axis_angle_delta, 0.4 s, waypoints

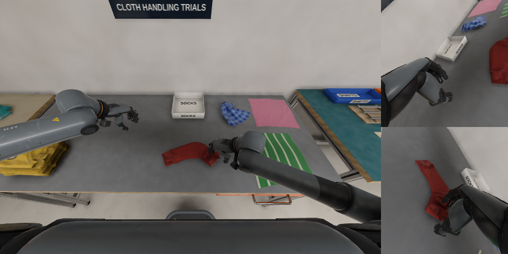R 396 -137 880, -6 -6 -100, 70 71 -9, 61, tips 17 8 123, 27 85 124, 6 85 125, -16 85 121. L 494 275 1009, 1 0 -100, -89 45 -1, 36, tips 17 -21 123, 26 -73 125, 6 -73 125, -15 -73 121. Base. Head 0 52. Camera 126 0 1456, 61 0 -79, 0 -100 0

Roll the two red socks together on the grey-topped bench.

right position: 0.0 -0.1 0.0; rotation: 0.69 -0.68 0.23 2.1; gripper: 5.2; thumb: 0.0 0.6 0.0; index: -0.1 -0.6 0.0; middle: 0.0 -0.6 0.0; ring: 0.0 -0.5 0.0
left position: 0.0 0.0 0.0; gripper: 3.6; thumb: 0.0 0.0 0.0; index: 0.0 0.0 0.0; middle: 0.0 0.0 0.0; ring: 0.0 0.0 0.0
base: 0.0 0.0 0.0
head: 0.1 0.0
